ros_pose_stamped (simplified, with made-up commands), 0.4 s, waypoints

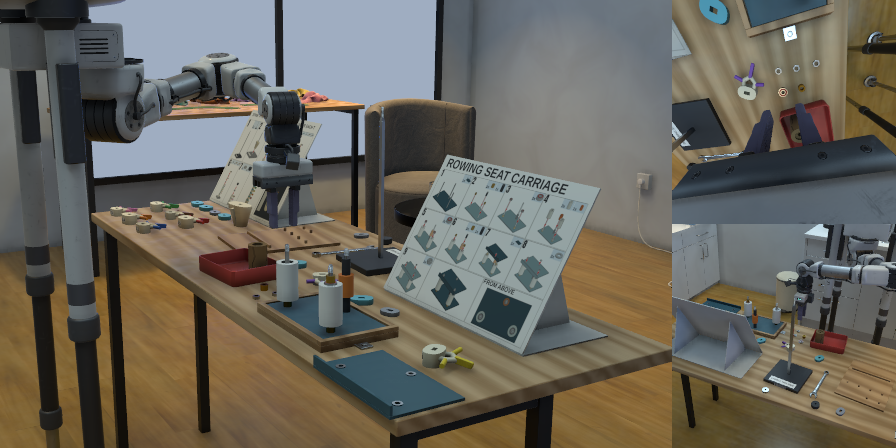R 520 -180 141, 0 0 -100, -100 3 0, 33. Base. Camera -299 -1731 539, 51 83 -23, 85 -52 0
pose: {position: {x: 0.5204, y: -0.1802, z: 0.1412}, orientation: {x: -0.698, y: 0.716, z: 0.000, w: 0.000}}
gripper: {position: 0.0326}
base: {forward: 0.0000, left: 0.0000, turn_left: 0.000}

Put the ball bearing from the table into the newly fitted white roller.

pose: {position: {x: 0.5252, y: -0.1697, z: 0.0494}, orientation: {x: -0.698, y: 0.716, z: 0.000, w: 0.000}}
base: {forward: 0.0001, left: 0.0000, turn_left: 0.000}
